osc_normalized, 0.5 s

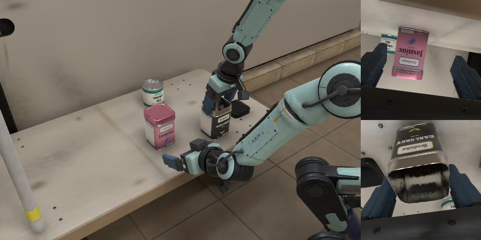R 426 -384 356, 19 -20 -96, 71 71 0, 73. L 505 -196 314, 63 -63 -45, 71 70 0, 94. Camera 399 497 942, 13 -79 -59, -99 -16 0

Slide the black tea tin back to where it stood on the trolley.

[0.059, -0.159, 0.030, 0.000, 0.000, 0.000, -0.34, 0.000, 0.000, 0.000, 0.000, 0.000, 0.000, -1.00]
